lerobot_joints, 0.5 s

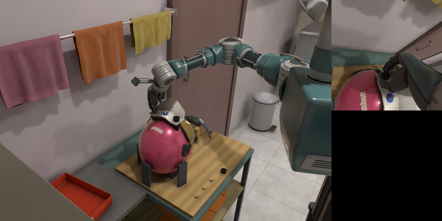R joints 87 59 -94 106 52 -97 110, 547 -320 1084, 1 0 -100, 45 -89 0, 25, tips 15 28 124, 23 67 126, 7 68 125, -10 41 66, -22 39 59. Torso joints 822. Base. Camera 308 642 1639, 17 -85 -50, -98 -19 0
{"j1.pos": 87.4, "j2.pos": 59.5, "j3.pos": -93.8, "j4.pos": 106.1, "j5.pos": 51.9, "j6.pos": -97.3, "j7.pos": 109.6, "grip.pos": 26, "thumb_x.pos": 14.9, "thumb_y.pos": 27.7, "thumb_z.pos": 124.4, "index_x.pos": 23.3, "index_y.pos": 66.5, "index_z.pos": 125.6, "middle_x.pos": 6.5, "middle_y.pos": 68.4, "middle_z.pos": 125.5, "ring_x.pos": -9.7, "ring_y.pos": 40.5, "ring_z.pos": 65.8, "little_x.pos": -21.6, "little_y.pos": 39.4, "little_z.pos": 59.5, "t1.pos": 821.6, "forward.pos": 0.0, "left.pos": 0.0, "turn_left.pos": 0.0}

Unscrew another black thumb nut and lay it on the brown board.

{"j1.pos": 86.4, "j2.pos": 70.9, "j3.pos": -93.1, "j4.pos": 112.0, "j5.pos": 50.6, "j6.pos": -72.1, "j7.pos": 75.4, "grip.pos": 2, "thumb_x.pos": 18.8, "thumb_y.pos": 61.0, "thumb_z.pos": 110.4, "index_x.pos": 21.3, "index_y.pos": 51.3, "index_z.pos": 119.9, "middle_x.pos": 5.4, "middle_y.pos": 48.4, "middle_z.pos": 117.8, "ring_x.pos": -9.7, "ring_y.pos": 40.5, "ring_z.pos": 61.0, "little_x.pos": -21.0, "little_y.pos": 39.4, "little_z.pos": 55.2, "t1.pos": 821.6, "forward.pos": -0.1, "left.pos": -0.1, "turn_left.pos": 0.0}
